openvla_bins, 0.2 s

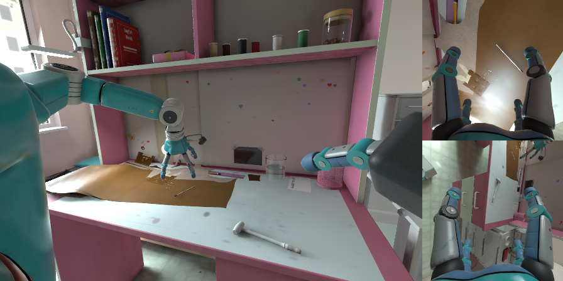R 131 69 144, -7 48 88, 78 -52 35, 126, tips 0 -73 123, 72 0 123, 0 72 123, -72 0 123. L -113 91 732, 3 83 55, 72 37 -59, 126, tips 0 72 123, 73 0 123, 0 -73 123, -73 0 123. Camera 345, -4 -97 -22

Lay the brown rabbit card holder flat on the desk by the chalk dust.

128 128 128 128 128 128 255 128 128 128 128 128 128 128 128 128 128 128 128 106 122 156 129 114 124 255 128 128 128 128 128 128 128 128 128 128 128 128
